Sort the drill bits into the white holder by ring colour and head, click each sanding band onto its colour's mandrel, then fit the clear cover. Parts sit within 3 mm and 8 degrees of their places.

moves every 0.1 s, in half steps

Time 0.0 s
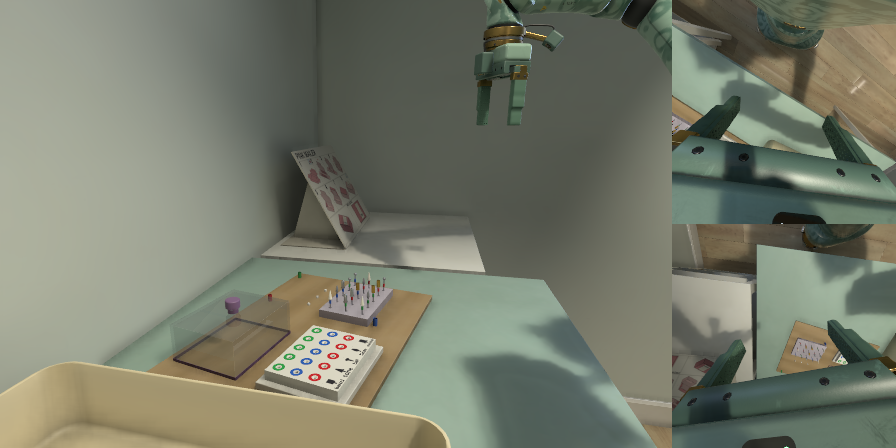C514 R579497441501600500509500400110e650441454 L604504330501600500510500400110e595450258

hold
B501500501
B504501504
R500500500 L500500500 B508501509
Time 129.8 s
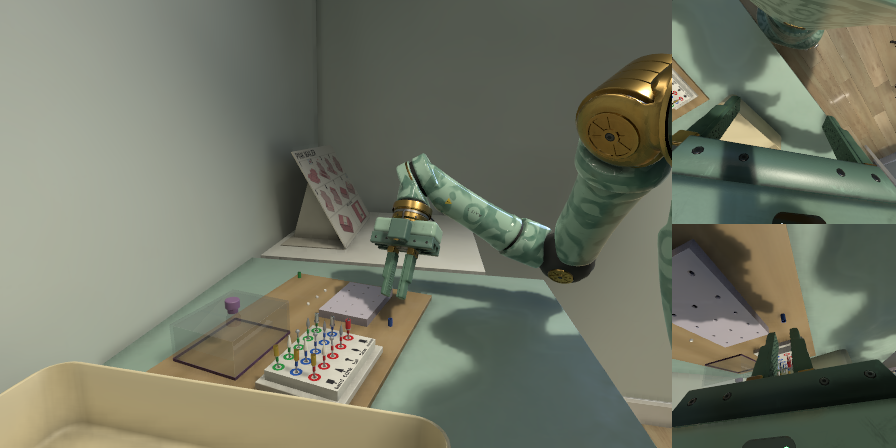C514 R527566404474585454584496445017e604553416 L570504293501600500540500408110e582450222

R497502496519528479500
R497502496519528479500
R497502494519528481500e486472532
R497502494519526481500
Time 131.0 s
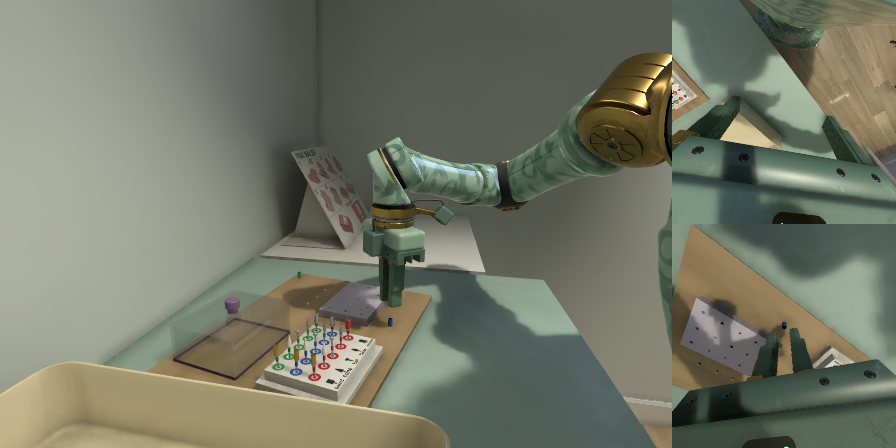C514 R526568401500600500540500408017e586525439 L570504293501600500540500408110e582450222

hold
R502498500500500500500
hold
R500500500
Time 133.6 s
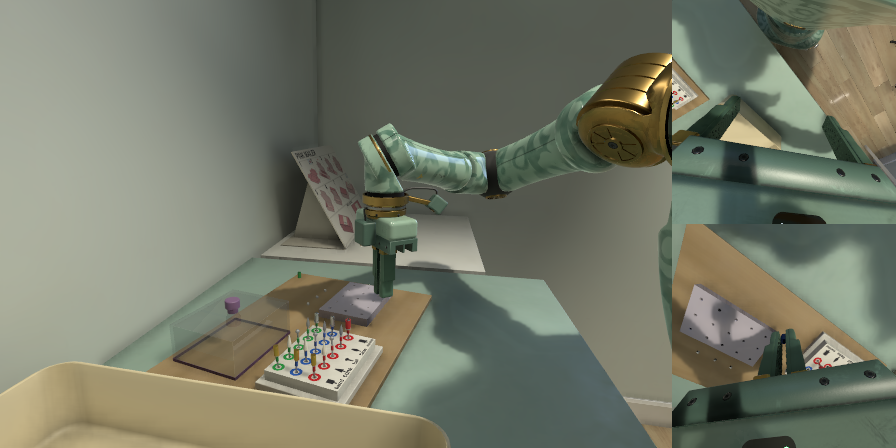C514 R522563398500600500539500408007e579520441 L570504293500600500540500408110e582450222

R432472451
R443488458
R450498461
R448500461
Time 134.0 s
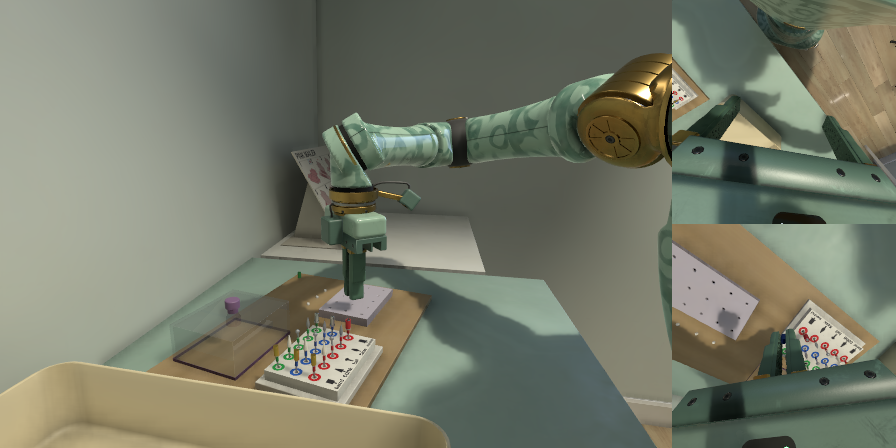C514 R509559388501600500539500408007e561505439 L570504293500600500540500408110e582450222

R453502466
R462504475
R480504485
R491504493
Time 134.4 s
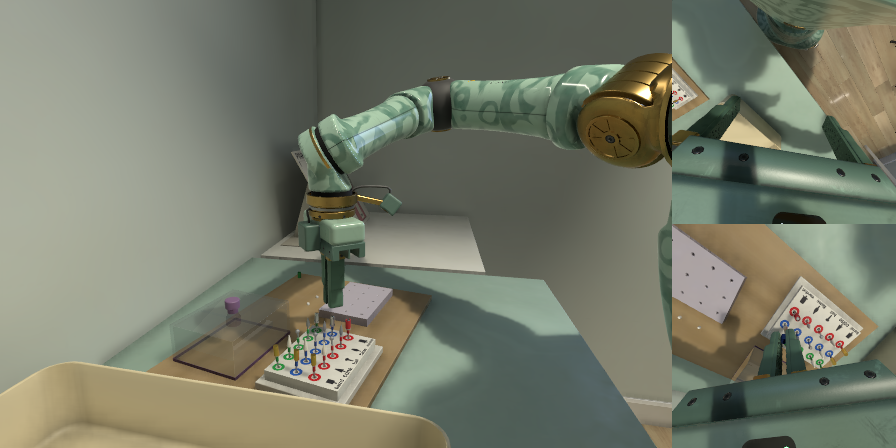C514 R502560383501600500539500408007e550488434 L570504293501600500540500408110e582450222

R498502498
hold
hold
R500500500
R502504500
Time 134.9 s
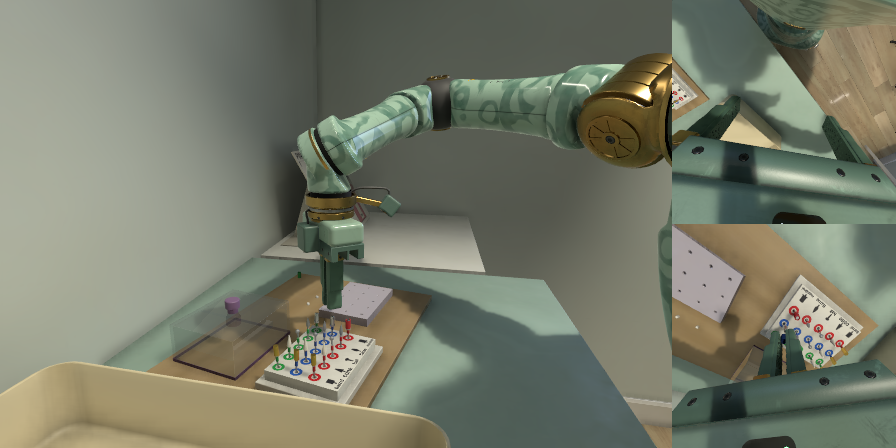C514 R502560383501600500539499408007e550487434 L570504293501600500540500408110e582450222

R502508498
R504510497
R502510500
R502510500
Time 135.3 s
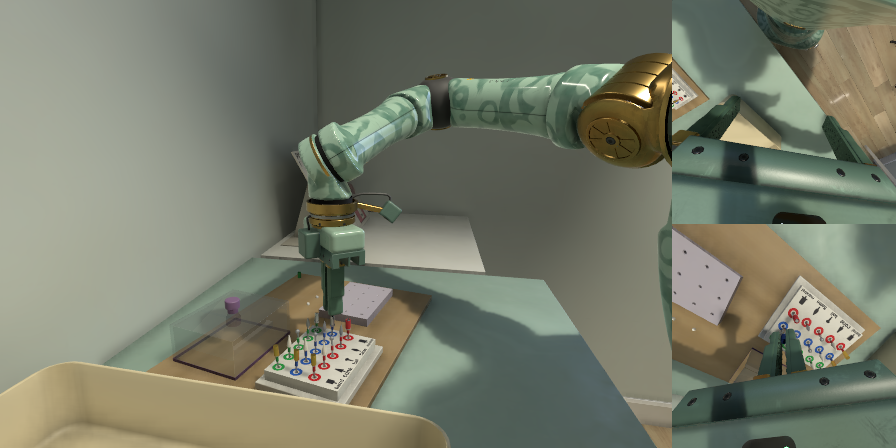C514 R502563383501600500539499408007e549487434 L570504293501600500540500408110e582450222

R500510500
R500510500
R500512500
R500512502
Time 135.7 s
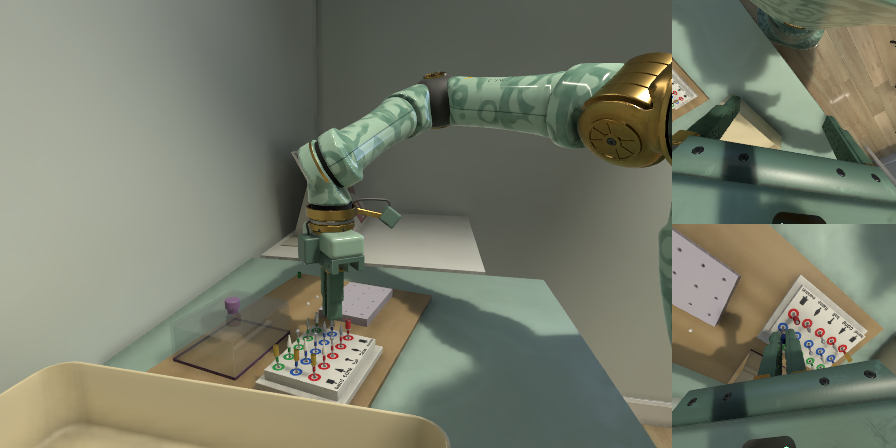C514 R502564382500600500539500408007e548486433 L570504293500600500540500408110e582450222

R500516502502500500500
R501520504
R501524506
R503528506
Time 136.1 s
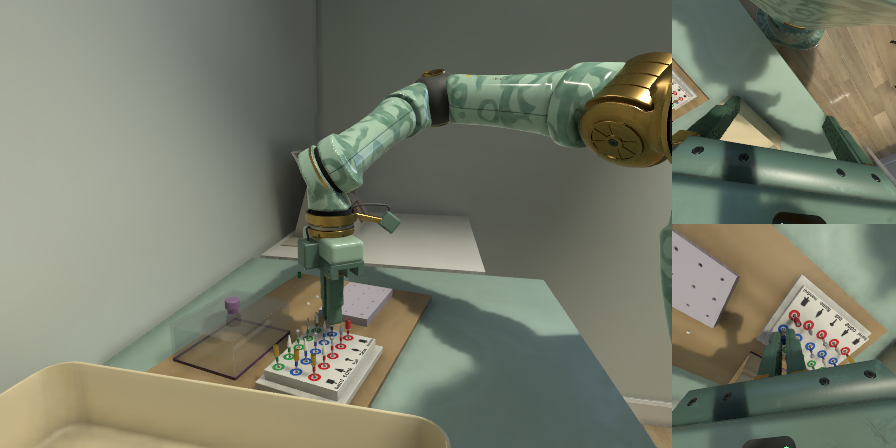C514 R502567383501600500539500408007e547485432 L570504292501600500540500408110e582451222

R500522502
R502514500
R500518502
R500520502
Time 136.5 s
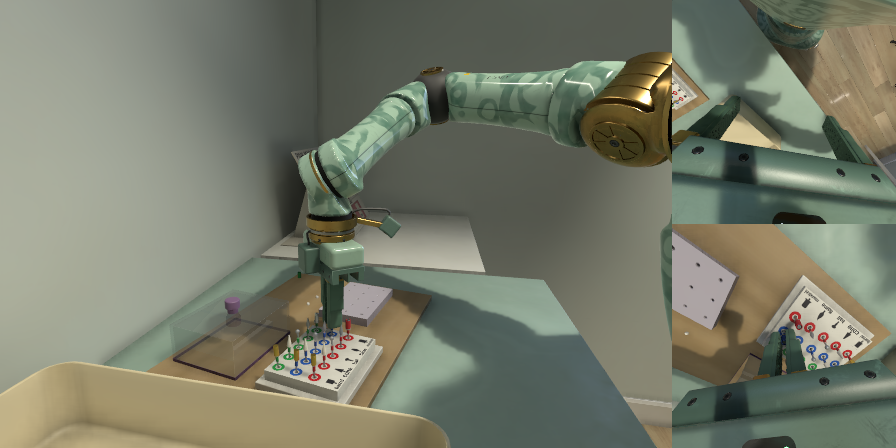C514 R502568383500600501539501408007e546485432 L570504292500600500540500408110e582450222

R500518502
R500514502
R500504502
R500500502
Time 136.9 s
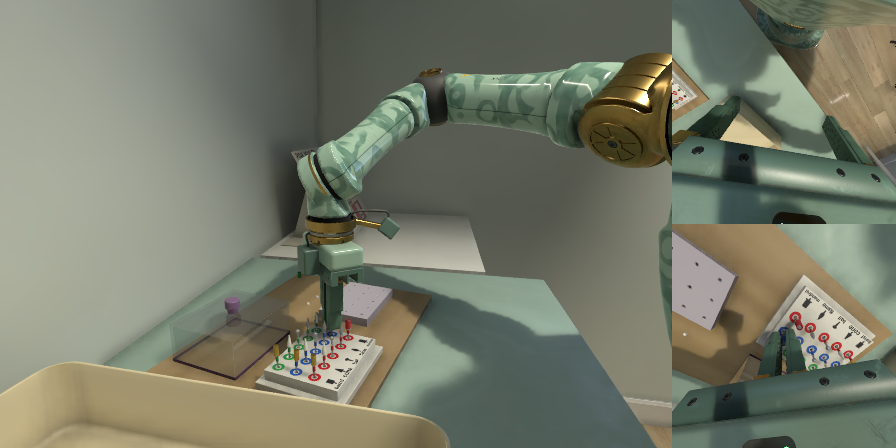C514 R502568383501600501539500408007e546485432 L570504293501600500540500408110e582451222

R500498502
hold
R502498500
hold
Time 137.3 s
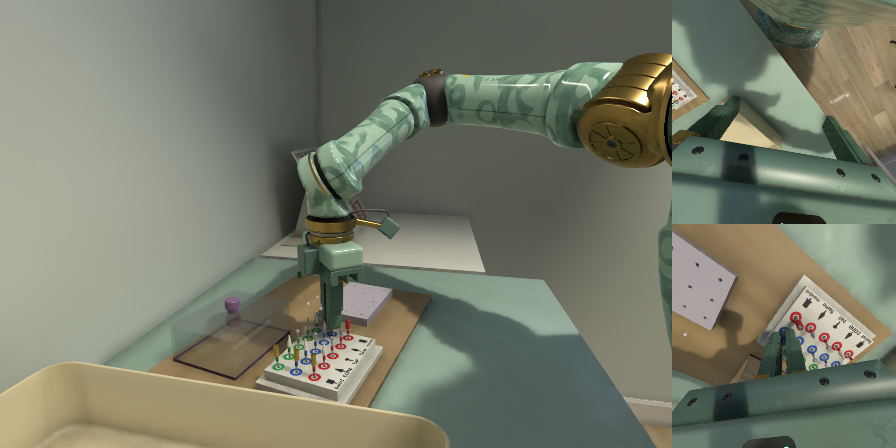C514 R502568383501600501539500408007e547485432 L570504293501600500540500408110e582450222

R502498500500500500510
hold
hold
R500500500
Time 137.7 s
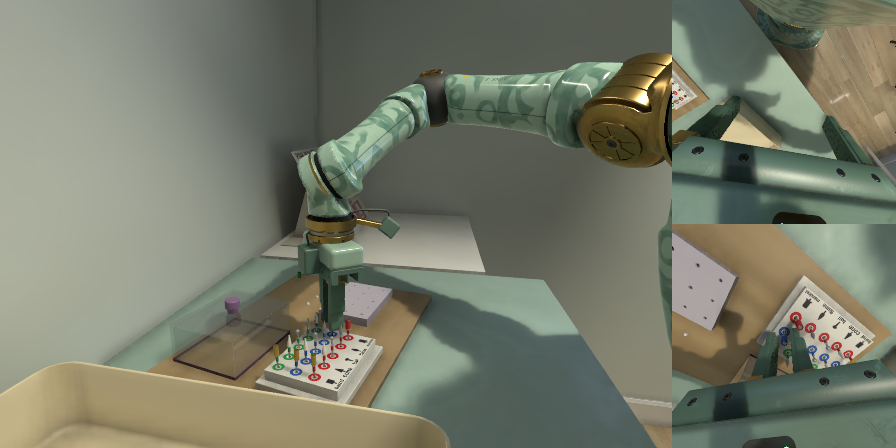C514 R502568383501600500539500408017e547485432 L570504293501600500540500408110e582450222

R500496500
R500476500
R501454504
R494454529
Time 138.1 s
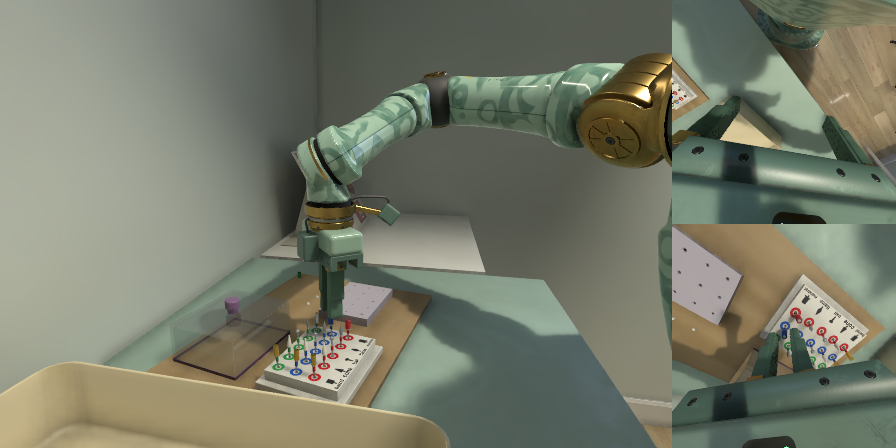C514 R501562384501600500539500408017e548486433 L570504293501600500540500408110e582450222

R487472561
R481490590e552596527
R477498604e549594517
R478502612e540572508
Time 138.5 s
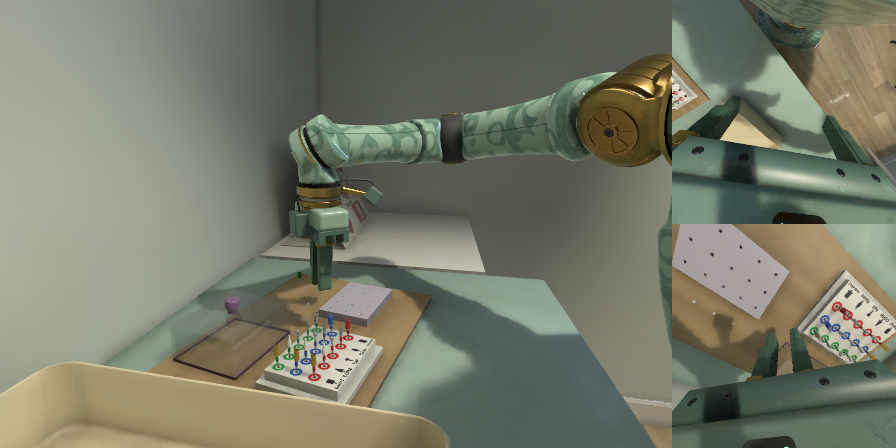C514 R497560402501600499539499408017e558503438 L570504293501600500540500408110e582450222

R476504615e529548504
R476504617e518530501
R476502615e508512501
R476502615
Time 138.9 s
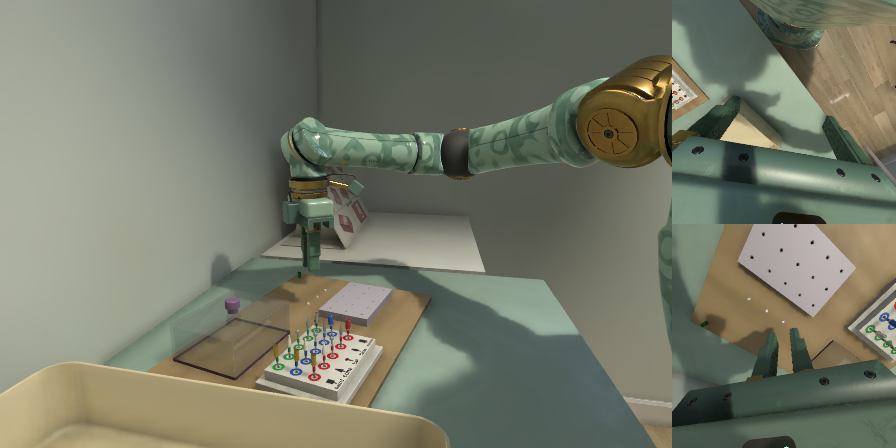C514 R491560425501600499539499408017e562510439 L570504293501600500540500408110e582451222

R474502615
R472502615
R474502611
R479516594e470468490
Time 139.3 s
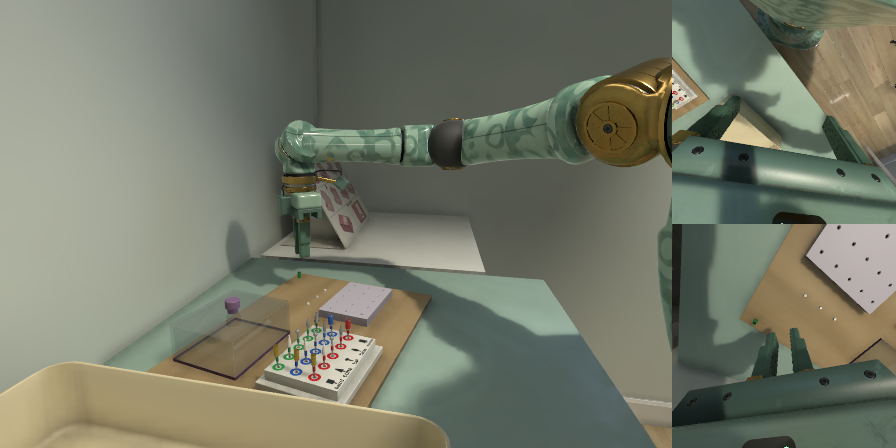C514 R486561447501600499539499408017e558505438 L570504293500600500540500408110e582451222

R485530575e471502484
R488536558
R491530534
R494516515
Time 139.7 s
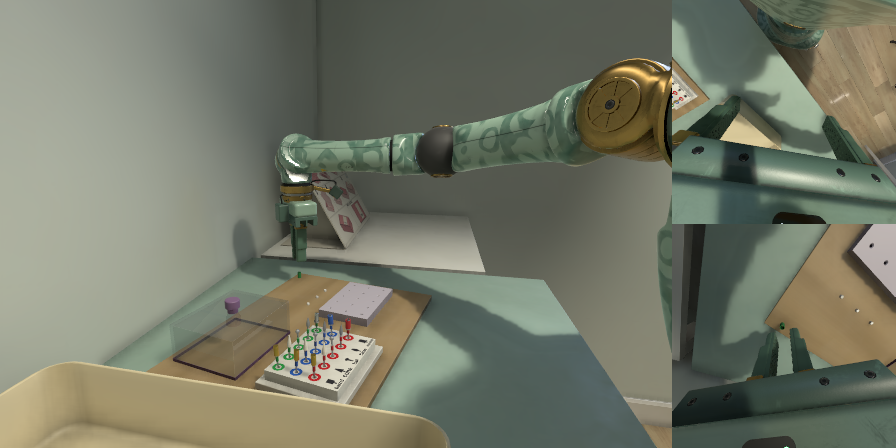C514 R484567457501600499539499408017e552508434 L570504293501600500540500408110e582450222

R499506506
hold
hold
hold
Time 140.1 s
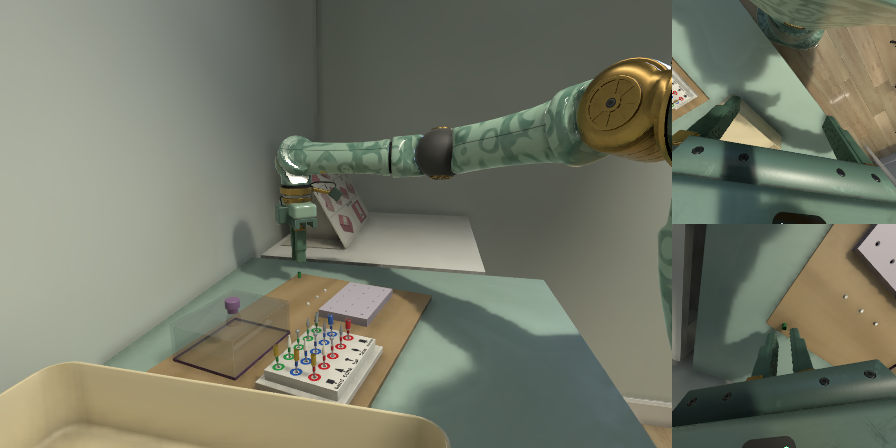C514 R483568457501600500539500408017e552509434 L570504293501600500540500408110e582450222

R500516500
R502532500
R502540500
R500538500
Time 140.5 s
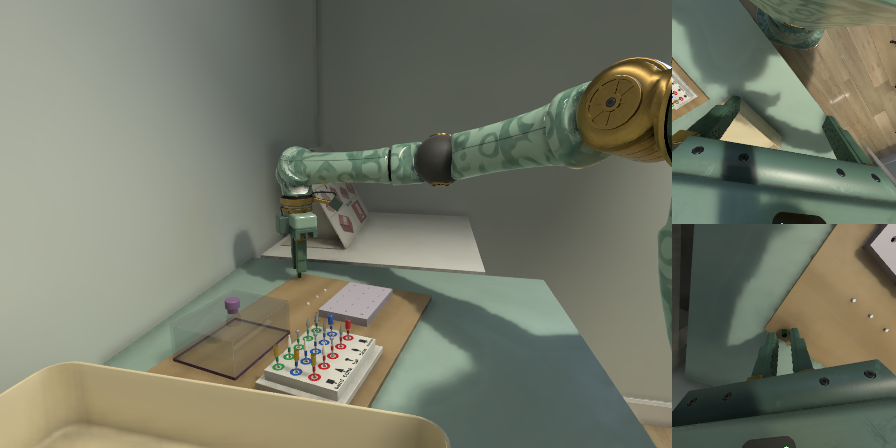C514 R484575457501600500539500408017e551512433 L570504293501600500540500408110e582450222

R500528500
R500516500
hold
hold
